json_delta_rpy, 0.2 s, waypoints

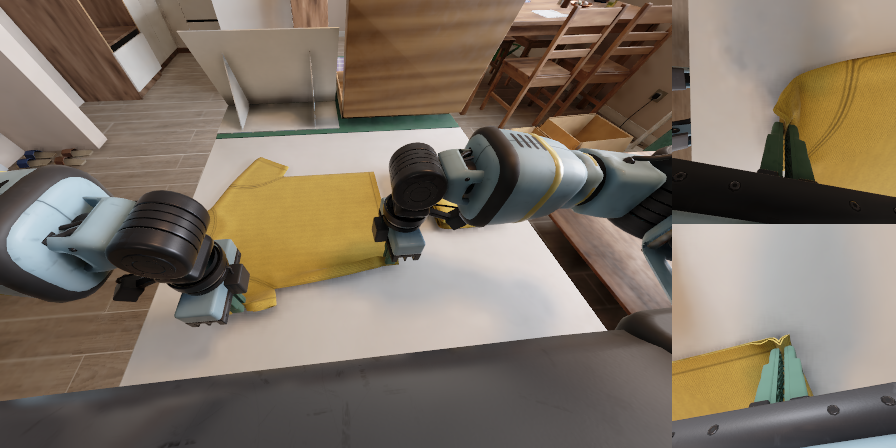R 412 -141 822, -8 0 -100, -100 1 8, 4. L 339 155 841, -4 -1 -100, 100 -2 -4, 5. Base. Head -6 54. Camera 205 -7 1244, 58 -6 -81, -10 -100 0

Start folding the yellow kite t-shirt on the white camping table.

{"right": {"position": {"x": 5.7, "y": -0.5, "z": 8.9}, "rotation": {"roll": -0.1, "pitch": 3.5, "yaw": 0.0}, "grip": 0.00}, "left": {"position": {"x": 15.5, "y": -0.5, "z": 22.0}, "rotation": {"roll": 0.2, "pitch": 2.5, "yaw": 0.0}, "grip": 0.05}}
